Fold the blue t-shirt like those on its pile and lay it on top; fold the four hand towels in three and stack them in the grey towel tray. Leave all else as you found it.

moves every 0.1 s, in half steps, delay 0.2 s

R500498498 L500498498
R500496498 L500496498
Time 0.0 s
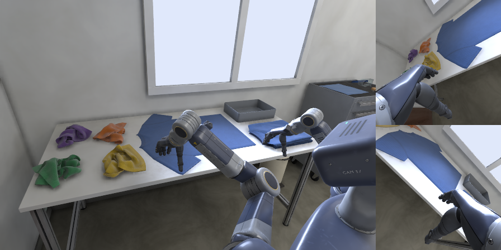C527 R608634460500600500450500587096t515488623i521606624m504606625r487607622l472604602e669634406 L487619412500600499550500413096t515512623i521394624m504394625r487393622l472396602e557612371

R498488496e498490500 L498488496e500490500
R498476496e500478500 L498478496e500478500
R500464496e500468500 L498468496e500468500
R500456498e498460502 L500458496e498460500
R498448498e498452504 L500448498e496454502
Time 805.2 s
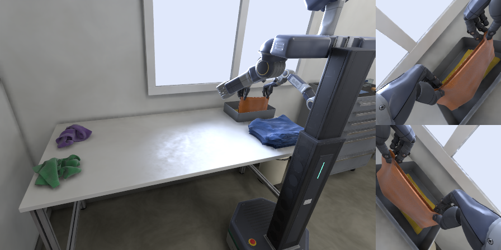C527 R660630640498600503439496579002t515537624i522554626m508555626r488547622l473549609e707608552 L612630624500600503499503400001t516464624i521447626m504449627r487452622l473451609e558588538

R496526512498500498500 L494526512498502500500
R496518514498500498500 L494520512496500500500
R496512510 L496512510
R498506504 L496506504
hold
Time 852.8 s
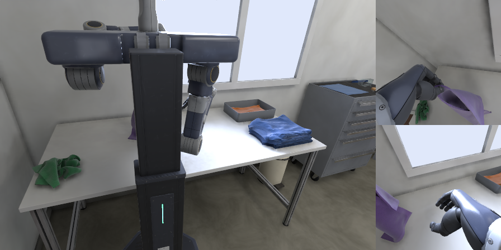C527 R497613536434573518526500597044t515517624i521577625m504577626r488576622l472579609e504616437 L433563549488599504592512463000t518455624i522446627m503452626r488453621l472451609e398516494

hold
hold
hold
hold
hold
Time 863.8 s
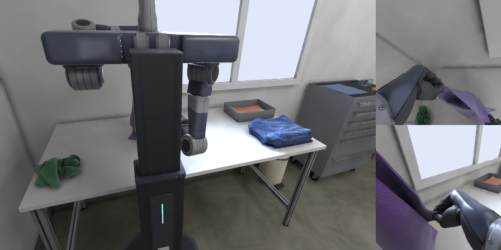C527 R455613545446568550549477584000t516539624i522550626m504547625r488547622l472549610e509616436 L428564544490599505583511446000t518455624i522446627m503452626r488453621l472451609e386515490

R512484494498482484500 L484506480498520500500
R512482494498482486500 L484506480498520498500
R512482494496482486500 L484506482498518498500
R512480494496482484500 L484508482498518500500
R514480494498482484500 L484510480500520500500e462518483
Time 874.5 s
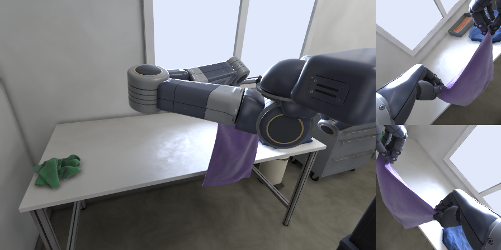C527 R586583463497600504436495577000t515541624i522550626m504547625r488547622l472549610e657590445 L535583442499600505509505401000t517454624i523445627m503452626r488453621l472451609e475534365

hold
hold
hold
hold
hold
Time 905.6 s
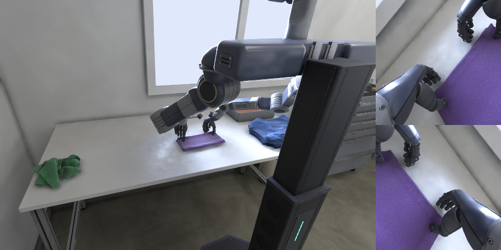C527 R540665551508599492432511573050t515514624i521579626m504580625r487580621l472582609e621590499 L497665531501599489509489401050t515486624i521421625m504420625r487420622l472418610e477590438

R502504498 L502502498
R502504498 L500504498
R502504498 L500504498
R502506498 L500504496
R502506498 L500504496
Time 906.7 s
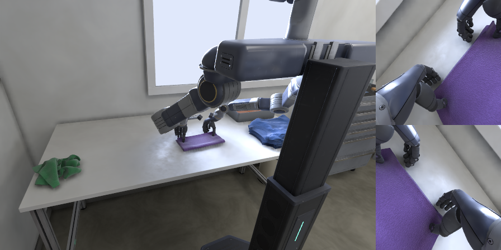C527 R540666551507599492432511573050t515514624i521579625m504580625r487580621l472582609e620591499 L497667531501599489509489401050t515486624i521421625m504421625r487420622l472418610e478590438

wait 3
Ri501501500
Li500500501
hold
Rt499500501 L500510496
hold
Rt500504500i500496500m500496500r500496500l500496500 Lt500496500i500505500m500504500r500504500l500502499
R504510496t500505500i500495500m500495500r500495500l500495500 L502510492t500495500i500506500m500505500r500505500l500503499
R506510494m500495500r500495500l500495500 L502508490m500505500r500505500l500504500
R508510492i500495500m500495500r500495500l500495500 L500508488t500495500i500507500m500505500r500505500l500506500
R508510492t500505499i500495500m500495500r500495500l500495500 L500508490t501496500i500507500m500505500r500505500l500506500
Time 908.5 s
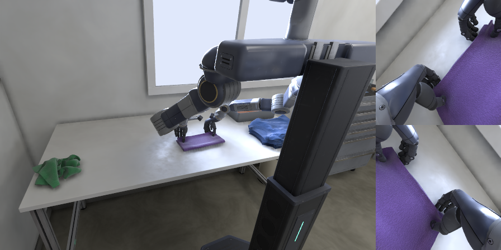C527 R542666550508599492432511573030t515522624i521569625m504567625r487567621l472569609e622592498 L497667529501599489509489401028t514478624i521436626m504433625r487434622l472430609e477591436

R508510492t500504500i500495500m500495500r500495500l500495500 L500508488t500497500i500507499m500505500r500506500l500505500
R508510492t500503500i500495500m500495500r500495500l500495500 L502510488t500496500i500507499m500506499r500506500l500505500
R508512492t500503501i500494500m500495500r500495500l500495500 L502510490t500496500i500507499m500506499r500506500l500505500
R508510492t500503501i500493500m500495500r500495500l500495500 L500510488i500507500m500505500r500506500l501505500
R508510492t500503500i500492499m500494499r500495500l501495500 L500510488t500496500i500507499m500505500r500506499l501505500
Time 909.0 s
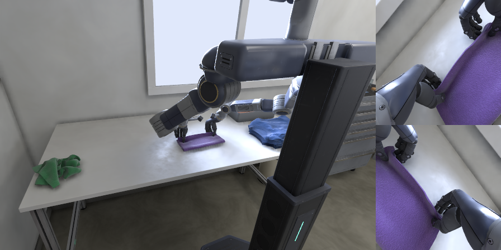C527 R543666548508599492432511573018t515529624i521563626m504559626r487559622l472560609e624592497 L497667527501599489509489401015t515472624i521443626m504441625r487443622l472439609e476592434

R508512494t500505500i499491499m500494500r500495500l501494500 Lt500496501i500504499m500506500r500507499l500505500
Rt500505500i499491499m500494499r500495500l500495500 Lt500500501m500507499r501506500l500505500
Rt499500500i499491499m500493499r500495500l500495500 Lm500507499r501505500l500505500
R506512496t500509498i499491497m501495498r500494500l500496500 Lt500500499m500508498l500505500
Rt502527490i499482492m501490495l500497500 Lt500495499i499506498m501504498l500505500
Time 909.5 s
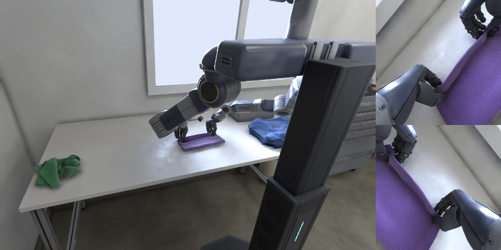C527 R543666548507599492432511572011t515530625i521557627m503555627r487551622l472552609e625593497 L497666527501599490509490401012t516471625i522444627m503446627r487451622l472447609e476592433

Rt505542480i498476488m501487493 Lt501479494i499514495m501506496
Rt505545476i497474487m501486493 L500510492t503463486i498522491m501510494
Lt505454476i497527486m501514492
Rm501486493 Lt505455476m501515492
Rt505542476i496473486 Li498526487
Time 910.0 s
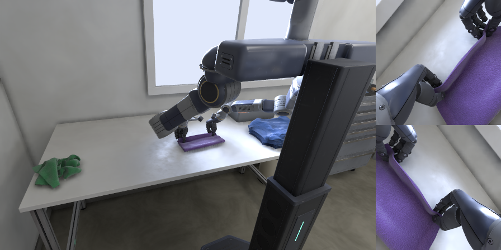C527 R544666547507599492432511573003t516535624i522553626m505552626r487548622l472549609e625593497 L498666526501599489509489401006t516468624i521448626m503447626r488452622l472451609e476592433

Lm500516492
Rm500485492 Lt504456476i497527486
Lm497516492
Lm499517491
Rt506543476 Lt505455476
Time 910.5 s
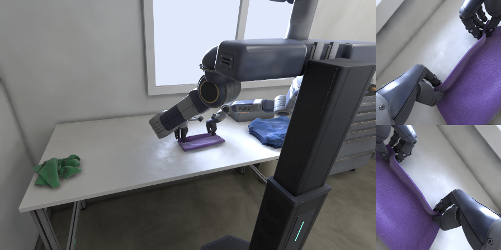C527 R544666547507599492432511573002t515535624i522553626m503551626r487548622l472549609e625593497 L498666526501599490509490401005t516467624i521448626m505447627r488452622l472452609e476592433

Ri496473487m503486493 Li497528486m503516492
R506510498
R506506498t506544476i496472486 L498506496t505455475i497528485m503517491
R508502496t506545475m504485492 L498502494
R508494496502500500500 L498494492500500502500
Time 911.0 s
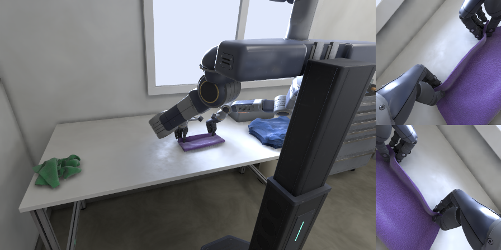C527 R543666547507599492432511572002t515534624i522552626m501550626r487547622l472549609e625593497 L498666526501599490509489401004t516467625i521449626m503448627r488453622l472452609e476592433

R508486494i496472485 L500484490502500502500t505454475
R508480494502500500500 L500478490
R506474494502500502500 L500474492502500502500
R506472494502500502500t506545475 L498470492504500502500
R506474496502500502500 L498470492m502517491
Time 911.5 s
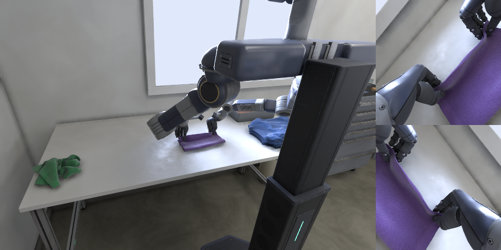C527 R544661546506600493432509572001t515535624i522552626m503550626r487547622l472549609e628593496 L498662525500600491509491401004t517466625i521448626m503448627r488453622l472452609e474593431

R506474496m503485492 L498474492502498500500i496529485
R506476496502500500500 L498476494
R504480498 L500480496502500500500
R504484498502500500500 L498484496e492490500
L498490496
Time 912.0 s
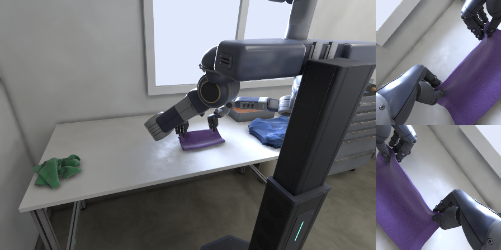C527 R545655545505600495431507573001t516535625i522553626m503550626r487547622l472549609e631593496 L498655524501600493509493401004t517467625i522448626m504448627r488453622l472452609e473592428

hold
hold
R504490498 L498488496
R506478496502500502500 L498478494502500502500
R506468496e514492504 L500468492504498502500
R508462494502500502500e514488508 L504462492
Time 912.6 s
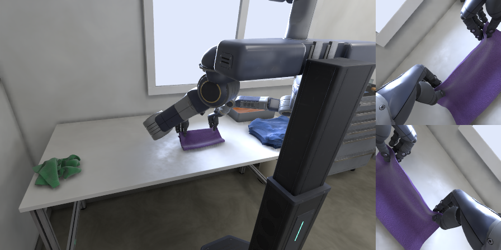C527 R545653545504600496431506573001t516535625i522553626m503550626r487547622l472549609e633593495 L498653524501600494509494401004t517467625i522448626m504448627r488453622l472452609e471591428

R510456496504500502500e516488506 L504456494504500500500
R510454496504500504500 L504454494504500502500
R510456498 L504454494504498502500
R508456500502500502500 L504454496504498500500
R510458500504498502500 L504458498504500500500m501518490
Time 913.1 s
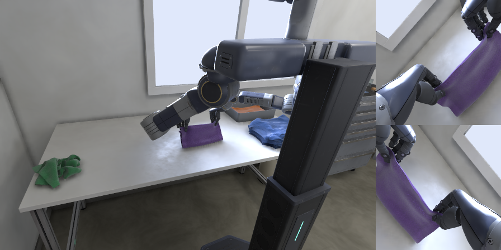C527 R546642544501600498431502573001t516535625i522553626m503551627r487547622l472549609e637590496 L500642523499600497510497401004t517466625i522448626m504448627r488453622l472452609e469590426

R510458502 L506460500504500502500
R512460504502500502500 L508460502e492482512
R514460508 L510460504502498500500e492480516
R516462510 L512460508
R518462512502498500500 L514462510502500500500
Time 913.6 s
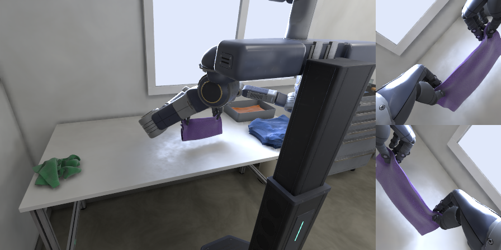C527 R548631545499600500431499572001t516535624i522553626m503551627r487547622l472549609e641588497 L502631524499600501511501401004t517466625i522448626m504448627r488453622l472452609e467586428

R520462514e516478510 L516462512
R524462516502500502500 L520462512502498500500
R524464518 L522462514
R526464522 L522464516502500500500
R528466524502498500500 L522466520502500502500
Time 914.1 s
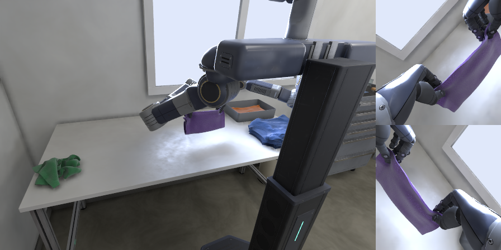C527 R553622549498600502431497572001t516535624i522553626m503551627r487547622l472549609e644583499 L507621527499600502512502401004t517466625i522448626m503448627r488453622l472452609e468582435

R528468526 L526468522
R530468528502500502500 L528466524502498500500
R532468529 L528468524e513476536
R530470528 L526470526504500500500e515476536
R528474528 L524474524e517480532
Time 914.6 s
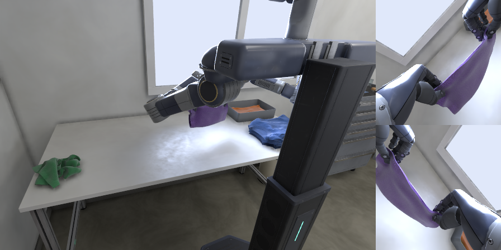C527 R560613556497600503430496571001t516535624i522553626m503551627r487547622l472549609e648579500 L514613534499600503512503401004t517466625i522448626m503448627r488453622l472452609e472577444

R524480522502498500500 L520480518502498500500
R518484516e508484504 L514486512
R510490508 L506490506
hold
hold
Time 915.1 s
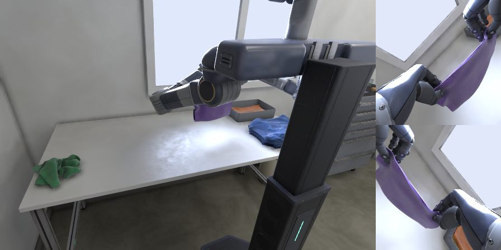C527 R566608562497600504429495571001t516535624i522553626m503551627r487547622l472549609e651576500 L520608540499600505513505401004t517466625i522448626m503448627r488453622l472452609e475573450

hold
hold
hold
hold
hold
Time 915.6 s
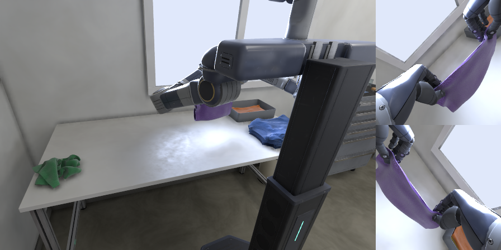C527 R566608562497600504429495571001t516535624i522553626m503551627r487547622l472549609e651576500 L520607540499600505513505401004t517466625i522448626m503448627r488453622l472452609e475573450

B502496499
B506489498
B511480496
B516472494
B520465492
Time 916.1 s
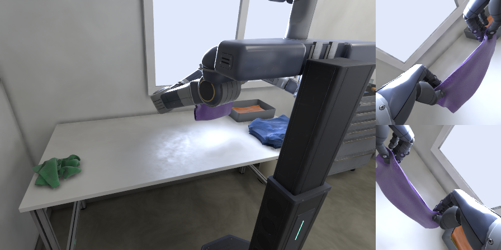C527 R568607564497600504430495571001t516535624i522553626m503551627r487547622l472549609e654576504 L522607542499600505512505401004t517466625i522448626m503448627r488453622l472452609e479573455

B524459491
B526453490
B529449490
B530445489
R504498500 B532443488
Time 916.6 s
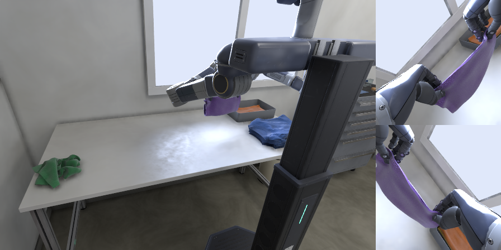C527 R589608585497600504432495573001t516535624i522553626m503551627r487547622l472549609e674576523 L543608565499600505509505401004t517466625i522448626m503448627r488453622l472452609e497573480

B533441487
B533440487
B532441487
B532444488
B530447489
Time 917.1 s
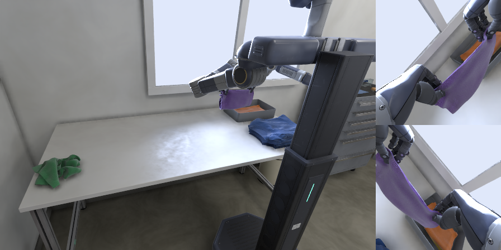C527 R621608614497600504436495576001t516535624i522553626m503551627r487547622l472549609e703576547 L574608595499600505504505400004t517466625i522448626m503448627r488453622l472452609e524573513

B528450490
B525455490
B522461491
B518468493
B514476495
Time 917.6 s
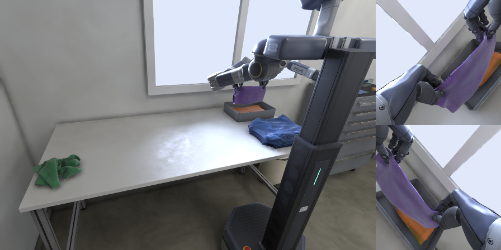C527 R650608637497600504439495579001t515535624i522553626m503551627r487547622l472549609e728576566 L601608620499600505500505400003t517466625i522448626m503448627r488453622l472452609e547573538

B509484497
B505491498
hold
hold
hold
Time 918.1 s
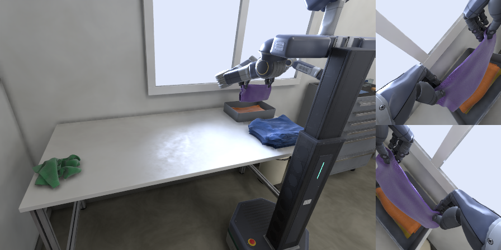C527 R660608644497600504440495580001t515535624i522553626m503551627r487547622l472549609e735576571 L612608629499600505499505400003t518466625i522448626m503448627r488453622l472452609e554573546

hold
hold
R500500498
hold
L498498496
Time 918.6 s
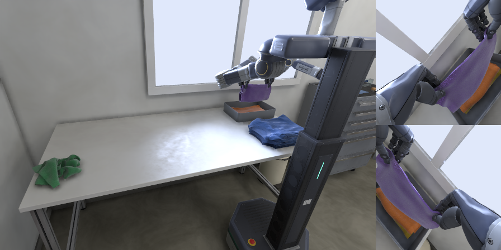C527 R660608644497600504440495580001t515535624i522553626m503551627r487547622l472549609e735576571 L611608628499600505499505400003t518466625i522448626m503448627r488453622l472452609e554573546

hold
R500498498
hold
hold
hold
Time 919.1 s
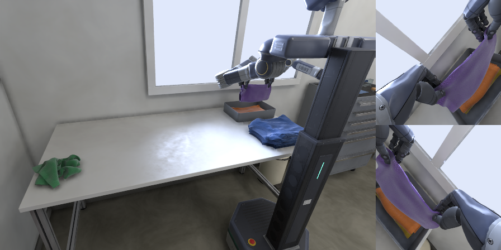C527 R660608644497600504440495580001t515535624i522553626m503551627r487547622l472549609e735576571 L611608628499600505499505400003t517466625i522448626m503448627r488453622l472452609e554573546

hold
hold
R502506494 L500506492
R504514490 L502516488
R504524486 L504524486
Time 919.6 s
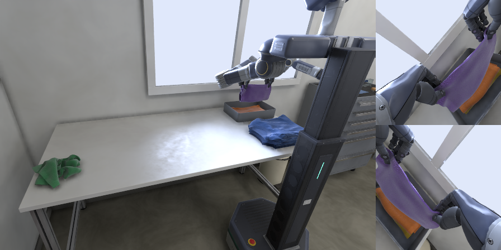C527 R660608644497600504440495580001t515535624i522553626m503551627r487547622l472549609e735576571 L611608628499600505499505400003t517466625i522448626m503448627r488453622l472452609e554574546

R504532484 L502530486
R504536484498500500500 L502536486498500500500
R504536486 L502538488
R502536490 L502538490
R500536492500500498500e498510494 L500536492e500512492
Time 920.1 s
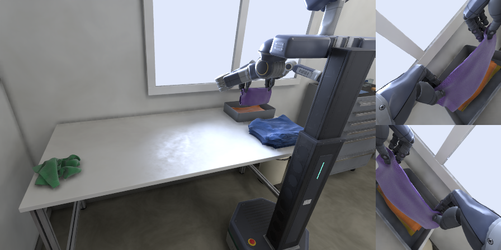C527 R661616641497600503440496580001t515535624i522553626m503551627r487547622l472549609e736582566 L612616625499600504499504400003t517466625i522448626m503448627r488453622l472452609e555579543

R500536494 L500536494
R502534496 L500534496498502498500
R500534498498500500500 L500534496
R500534500 L498534498498500500500
R498532506498500498500 L496530506498500500500
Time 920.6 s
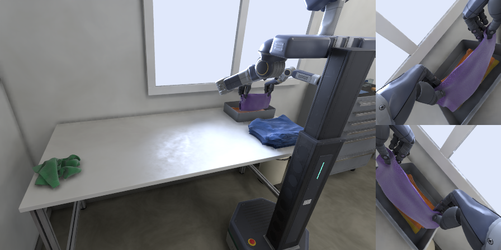C527 R661627640498600503440497580001t515535624i522553626m503551627r487547622l472549609e735585564 L613626624500600503498503400003t518466625i522448626m503448627r488453622l472452609e556583541

R494528510496500496500 L494526512496500500500
R494520514 L494520514
R496512512 L494514510
R498506504 L498506504
L498500498500500500500
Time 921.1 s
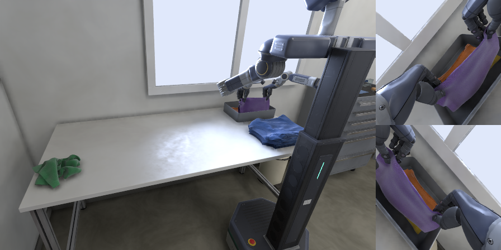C527 R660634643499600500440500580001t515535624i522552626m503551627r487547622l472549609e731586566 L612634627500600500498500400003t518466625i522448626m503448627r488453622l472452609e558584542

hold
hold
hold
R498502504498500498500 L496502504
R496504510 L494506510498500500500
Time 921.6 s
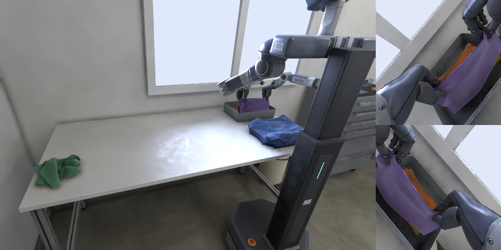C527 R660635643499600500440499580001t515535624i522552626m503551627r487547622l472549609e731587566 L612635627500600500498500400003t518466625i522448626m503448627r488453622l472452609e558584542

R494508514 L492510514
R494514518498500498500 L492512518
R492516520 L490516520498500500500
R492516522498502498500 L490518520e512488516
R492518522 L490520522498500498500
